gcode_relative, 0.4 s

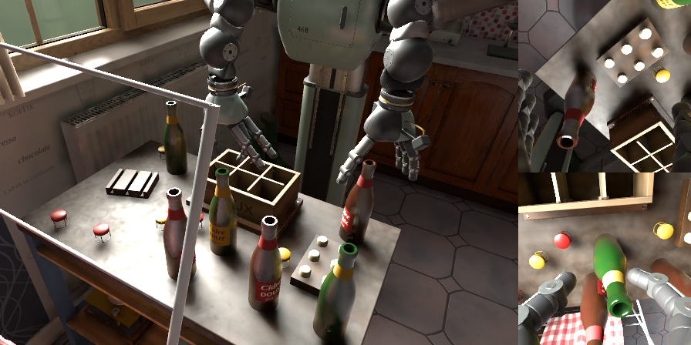R 609 -13 250, -1 7 -100, -1 100 7, 49, tips 0 -37 145, 23 103 129, 0 30 146, -23 99 132. L 542 300 276, 1 0 -100, 72 -70 1, 126, tips 0 76 145, 23 -74 147, 0 -74 147, -23 -74 147. Base. Camera 1217 378 702, -73 -37 -57, -48 87 5

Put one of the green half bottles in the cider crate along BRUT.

T1 G91 G1 X34.0 Y11.4 Z14.5 A-0.7 B-0.1 C0.1 S43.5
T1 M100 (thumb) 0.0 5.7 -0.1
T1 M100 (index) 0.0 -0.3 -0.7
T1 M100 (middle) 0.0 6.5 0.8
T1 M100 (ring) 0.0 0.6 0.0
